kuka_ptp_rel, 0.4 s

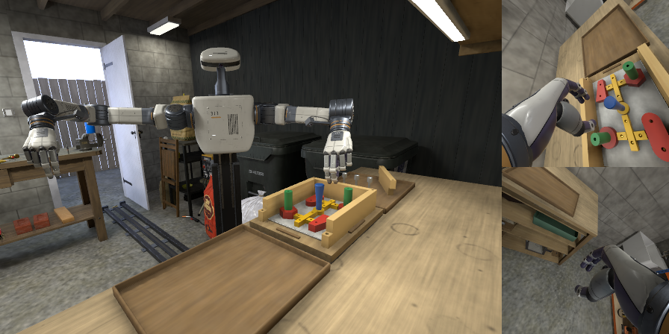R joints 55 96 -49 90 109 -63 -28, 469 -560 203, -1 0 -100, 94 34 -1, 38, tips 15 20 125, 24 73 125, 7 73 125, -10 40 66, -22 39 60. L joints 82 58 -75 91 84 -60 -7, 633 289 162, 7 8 -99, -79 62 0, 44, tips 14 -18 124, 23 -76 126, 6 -77 125, -10 -40 66, -21 -39 60. Torso joints 689. Base. Camera 1307 -77 384, -96 15 -24, 17 99 -4

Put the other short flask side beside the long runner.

R: PTP_REL {A1 1.02, A2 -0.19, A3 -0.34, A4 -0.07, A5 -0.32, A6 -0.65, A7 0.25}
R: GRIP(38.5)
L: PTP_REL {A1 -1.13, A2 13.93, A3 -1.11, A4 11.17, A5 -9.17, A6 0.06, A7 21.65}
L: GRIP(44.3)
SET_torso({t1 -2.8})
